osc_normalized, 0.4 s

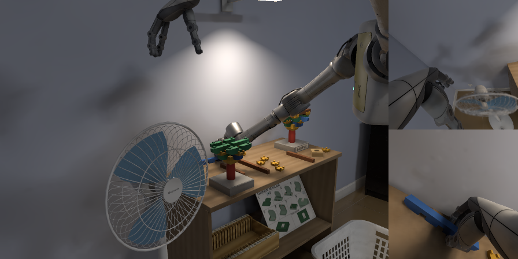R 731 -546 22, 10 -10 -99, 72 -68 14, 26, tips 15 30 134, 25 72 136, 7 71 135, -11 44 71. L 600 270 629, 0 0 -100, -100 0 0, 104, tips 9 10 133, 25 -112 135, 6 -113 135, -11 -113 131. Base. Camera 272 1029 629, 35 -90 -26, -94 -35 -5

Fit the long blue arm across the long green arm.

[0.002, -0.001, -0.011, 0.000, 0.000, 0.000, 0.50, 0.000, 0.000, 0.000, 0.000, 0.000, 0.000, 0.000, 0.000, 0.000, 0.000, 0.000, 0.000, 0.000, 0.000, 0.000, 0.000, 0.000, 0.000, -1.00, 0.000, 0.000, 0.000, 0.000, 0.000, 0.000, 0.000, 0.000, 0.000, 0.000, 0.000, 0.000, 0.000, 0.000, 0.000]
